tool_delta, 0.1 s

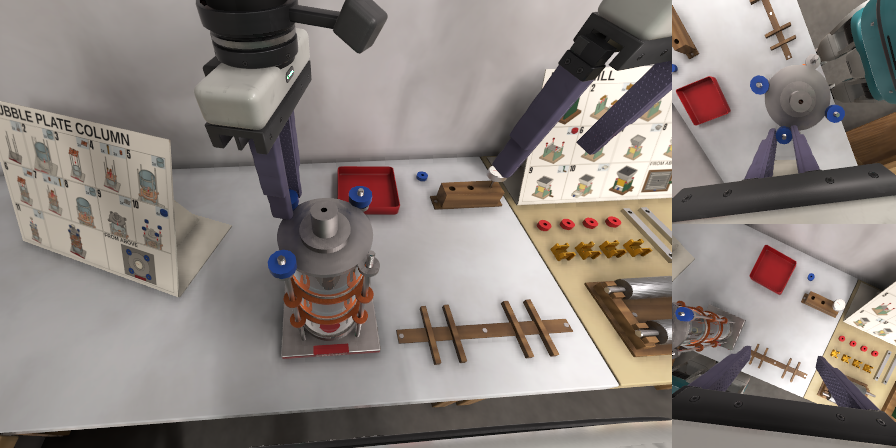R 255 205 276, -5 99 13, 94 0 33, 120. L -62 254 247, 0 100 0, -21 0 -98, 27. Base. Head -4 51. Camera 523, 0 78 63, 100 0 0

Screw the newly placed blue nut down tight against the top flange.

R500500500 L500499500499500555488 B500500500
